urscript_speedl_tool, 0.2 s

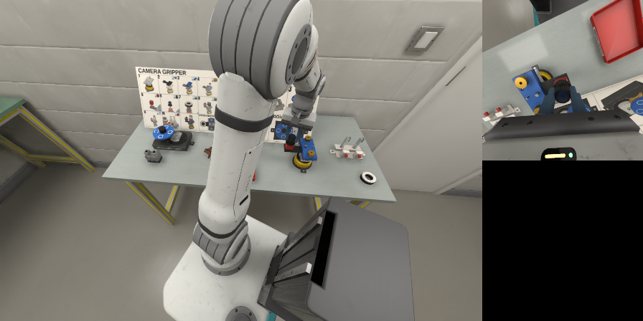R 205 480 492, 0 100 0, -93 0 38, 28. Base. Head -62 52. Camera 632, 0 79 62, 100 0 0

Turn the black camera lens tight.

speedl(in_tool([0.000, 0.000, 0.000, 0.00, 0.00, 0.02]), a=5)
rq_move(155)
set_base([0.000, 0.000, 0.00])
set_head([0.00, 0.00])
